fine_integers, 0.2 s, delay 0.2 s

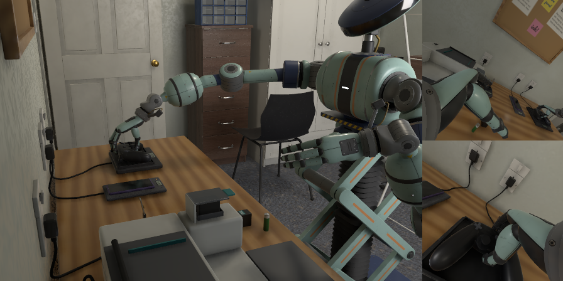R 802 -379 55, 12 6 -99, 99 1 12, 54, tips 15 11 124, 21 80 125, 4 80 125, -12 80 122. L 485 290 240, 30 -87 -39, -95 -30 -5, 96, tips 15 12 123, 21 -106 124, 4 -106 125, -13 -107 122. Camera 1017 1032 552, -35 -88 -31, -93 37 0
80173,-37912,5452,21715,21995,1971,5385,1480,1122,12446,2063,8029,12506,407,7986,12530,-1202,7979,12164,48475,28964,23964,17568,-13278,12059,9600,1502,1196,12309,2112,-10563,12425,396,-10616,12531,-1257,-10692,12153

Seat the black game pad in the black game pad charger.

80133,-37851,5328,21678,21981,1916,3889,1471,2660,12327,2031,7205,12412,426,7595,12384,-1244,7680,12199,48464,28989,23961,17561,-13287,12073,9600,1502,1196,12310,2112,-10563,12425,396,-10616,12531,-1257,-10692,12153
